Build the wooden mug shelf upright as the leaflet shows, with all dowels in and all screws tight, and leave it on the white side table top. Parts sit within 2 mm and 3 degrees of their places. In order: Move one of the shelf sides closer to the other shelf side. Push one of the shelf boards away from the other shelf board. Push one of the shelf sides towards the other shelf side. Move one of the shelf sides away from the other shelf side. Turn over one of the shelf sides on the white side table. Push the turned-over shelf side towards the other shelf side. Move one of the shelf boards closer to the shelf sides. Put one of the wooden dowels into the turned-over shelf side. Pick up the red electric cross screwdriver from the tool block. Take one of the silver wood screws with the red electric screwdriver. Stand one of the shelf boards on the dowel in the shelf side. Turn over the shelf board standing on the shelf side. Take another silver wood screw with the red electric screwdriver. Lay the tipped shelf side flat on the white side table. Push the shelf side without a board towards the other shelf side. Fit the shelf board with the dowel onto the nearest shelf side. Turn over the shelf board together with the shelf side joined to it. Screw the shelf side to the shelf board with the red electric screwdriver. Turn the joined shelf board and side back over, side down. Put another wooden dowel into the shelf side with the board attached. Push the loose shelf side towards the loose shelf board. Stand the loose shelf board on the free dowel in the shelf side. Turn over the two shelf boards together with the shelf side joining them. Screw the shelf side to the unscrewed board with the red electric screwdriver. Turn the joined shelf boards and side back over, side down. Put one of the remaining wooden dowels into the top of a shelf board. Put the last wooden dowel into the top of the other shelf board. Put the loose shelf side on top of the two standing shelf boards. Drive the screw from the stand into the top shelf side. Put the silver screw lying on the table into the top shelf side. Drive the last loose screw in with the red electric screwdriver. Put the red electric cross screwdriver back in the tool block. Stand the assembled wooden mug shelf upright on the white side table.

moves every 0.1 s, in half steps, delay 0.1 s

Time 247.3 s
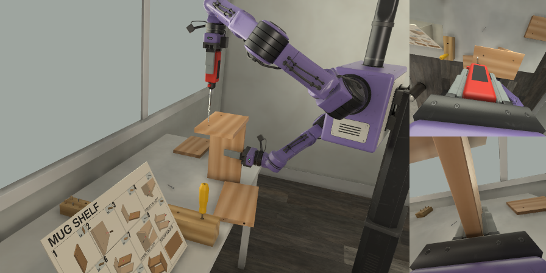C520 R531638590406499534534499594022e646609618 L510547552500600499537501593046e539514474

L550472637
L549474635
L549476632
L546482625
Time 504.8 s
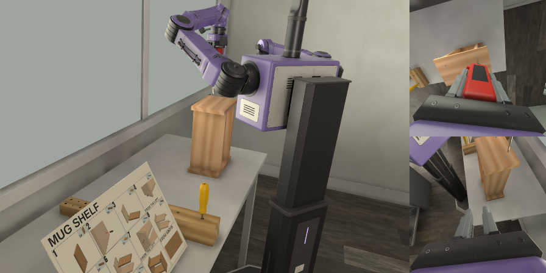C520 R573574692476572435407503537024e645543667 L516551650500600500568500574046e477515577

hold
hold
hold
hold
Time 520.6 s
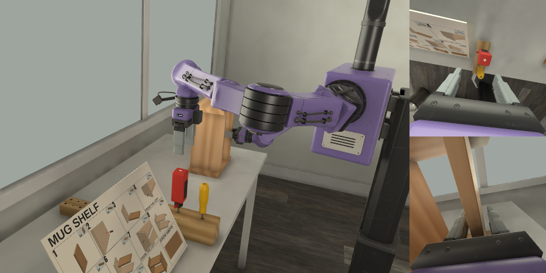C520 R527634646405500531531500595044e646582630 L490596486500600500534500594072e531541413

hold
hold
hold
hold
R500500500500502500460
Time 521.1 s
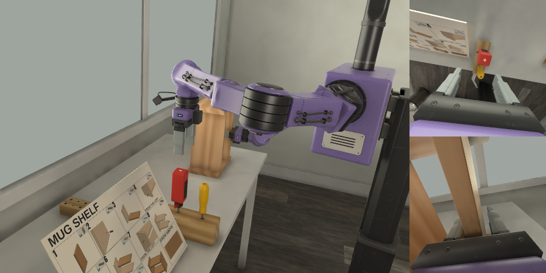C520 R524634647405500531531500595044e643583629 L490596486500600500534500594072e531541413

R500500500500500500460
R500500500500500500474
hold
hold
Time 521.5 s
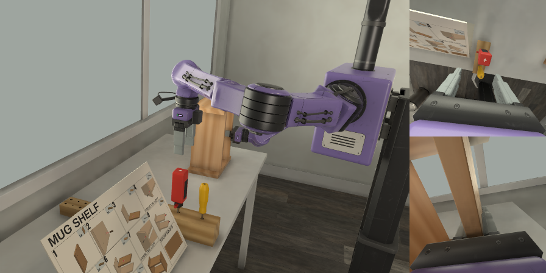C520 R524634647405500531531500595022e643583629 L490596486500600500534500594072e531541413

hold
R496486489508500498500
R492470475518500494500
R484448454531500489500
R477432437540500486500
R472426424546498484500
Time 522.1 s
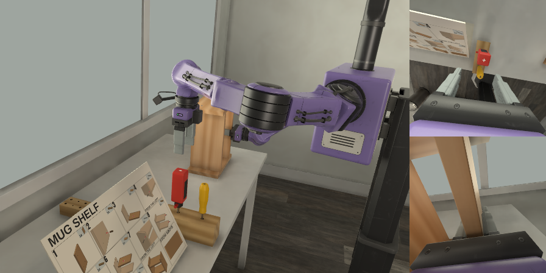C520 R523630643405500532532491594022e644582630 L490596487500600500534500594072e531541413

R469428416549498485500e495492503
R466434411549498485500
R466440406549498485500
R465446405549498485500
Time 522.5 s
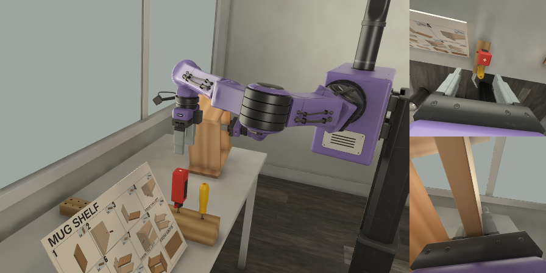C520 R519619631405501533530465589022e643580631 L490596486500600500534500594072e531541413

R469448407549498485500
R477440425549498485500
R492432447549498485500
R506436459549498485500
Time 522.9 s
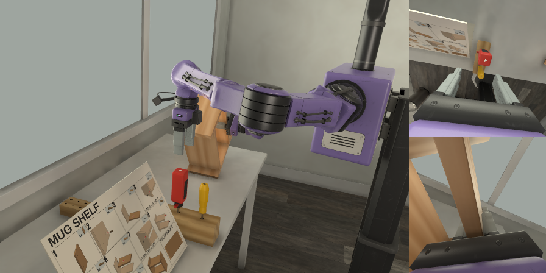C520 R514612616405502532525440576022e638580630 L489597486500600500534500594072e531541413

R517448458543498491500e501486506
R522454443541498495500e496502498
R524468430541498495500
R525480420541498495500
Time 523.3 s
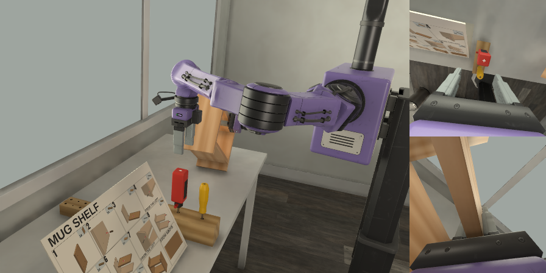C520 R517607611405503532516418555022e638577631 L489596487500600500534500594072e531541413

R526492418541498495500
R527504419541498495500
R526512422540498493500
R523520429540496493500
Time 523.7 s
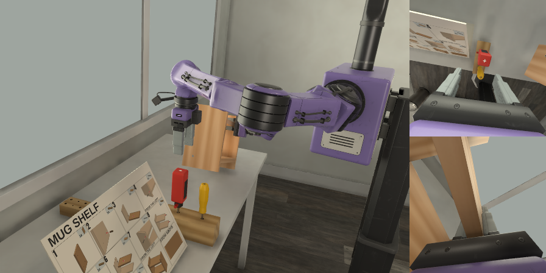C520 R521609598406503533509406533022e635579630 L489597486500600500534500594072e531541413

R521526437542496492500
R515538450540496493500e485532479
R510550466538496494500
R507552480
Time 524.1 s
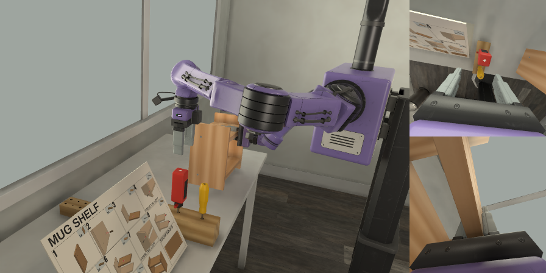C520 R524616589406502533501400509022e632584627 L489597486500600500534500594072e531541413

R506542490513498499500
R504524495
hold
hold
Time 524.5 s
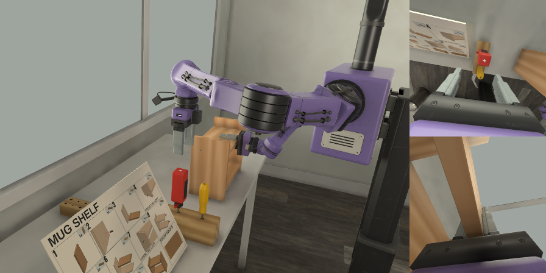C520 R524624588405501532499400501022e630587624 L489597486500600500534500594072e531541413

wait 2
R502496499
hold
R502498499
hold
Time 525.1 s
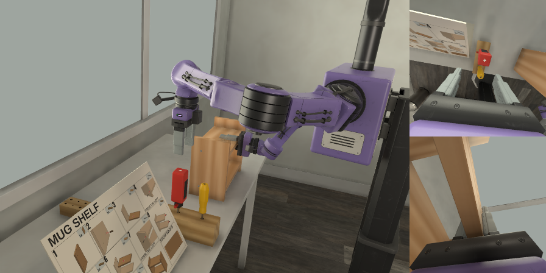C520 R524624588405500531500400500022e630588624 L490597486500600500534500594072e531541413

hold
R502494499 B500500500
hold
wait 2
R502498499500500500528
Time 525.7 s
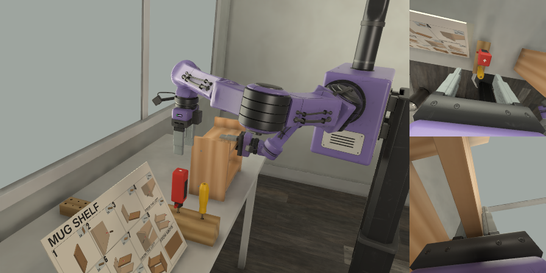C520 R524624588405500531500400500022e630588624 L489597486500600500534500594072e531541413

hold
hold
hold
hold
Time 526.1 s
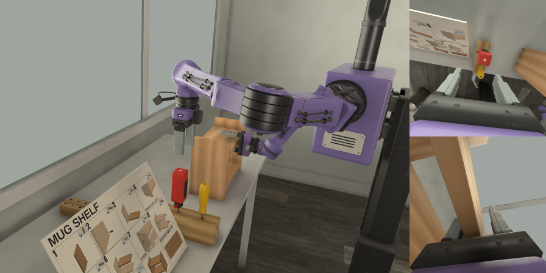C520 R525624587405500531500400500050e630588624 L490596486500600500534500594072e531541413

hold
R500502500
hold
hold
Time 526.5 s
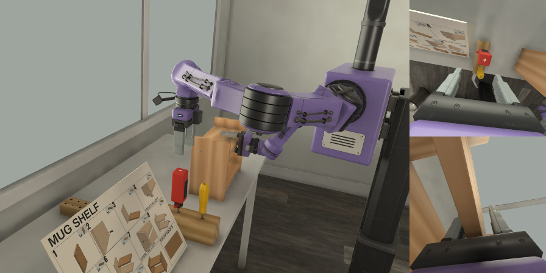C520 R524624588405500532500400500050e630588624 L490596486500600500534500594072e531541413

hold
R540502488
R580504474
R613504464
R625502460e569512506
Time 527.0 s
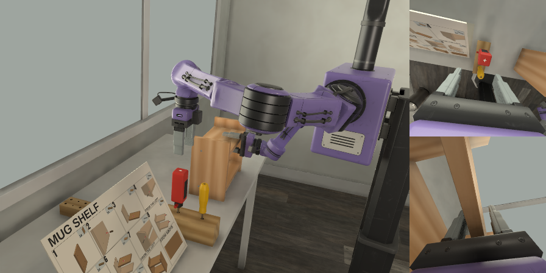C520 R529625586405501531499400500050e633588625 L489597486500600500534500594072e531541413

R628500458e573514502
R622500459
R587500470
R548500483
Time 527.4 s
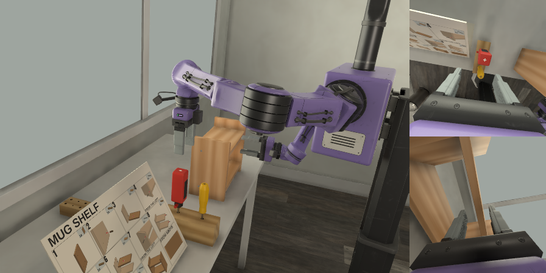C520 R549625579405501531499400500050e644589626 L490596486500600500534500594072e531541413

hold
hold
hold
hold
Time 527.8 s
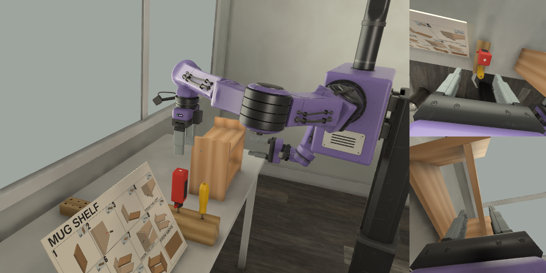C520 R555625577405500531500400500050e647590625 L490596486500600500534500594072e531541413

hold
hold
hold
hold
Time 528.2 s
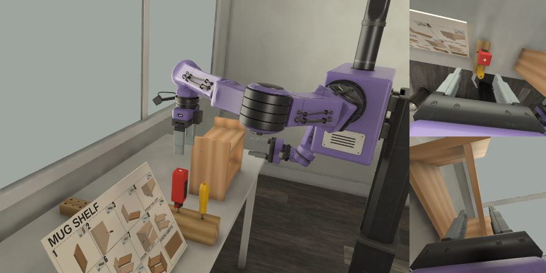C520 R555625577405500531500400500050e647590625 L490596486500600500534500594072e531541413

hold
hold
hold
hold
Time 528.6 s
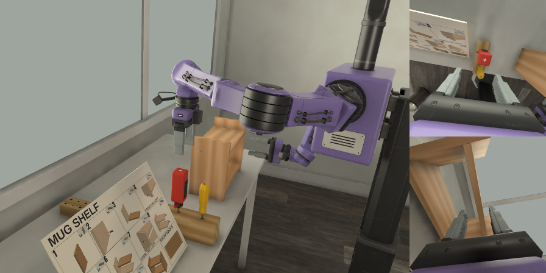C520 R555625577405500532500400500050e647590625 L490596486500600500534500594072e531541413

hold
hold
hold
hold
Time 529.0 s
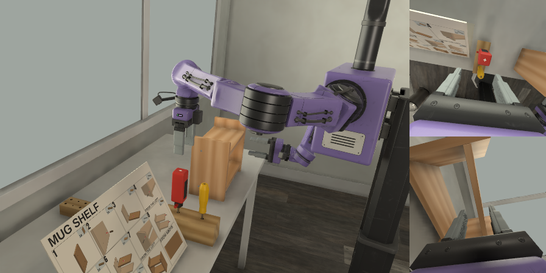C520 R555625577405500531500400500050e647590625 L490596486500600500534500594072e531541413

done
